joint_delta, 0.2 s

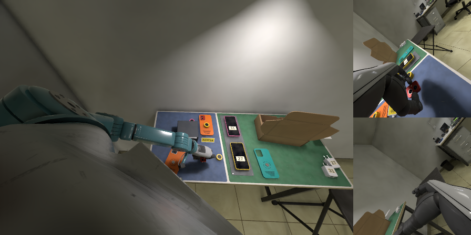R joints -13 32 -13 17 23 87 126, 202 -508 104, 81 57 11, 58 -81 -11, 96, tips 15 -12 123, 21 106 124, 4 106 125. L joints 18 37 -62 92 22 -27 11, 373 128 36, 13 -2 -99, -67 73 -10, 14, tips 17 -26 107, 18 -66 108, 6 -44 65. Torso joints 479. Base. Head 42 52. Camera 80 50 729, 46 41 -79, 67 -74 0

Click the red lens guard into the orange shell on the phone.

R500500500501500499500500 L489607468542512614455486t500499499i500504499m500500500 B500500500
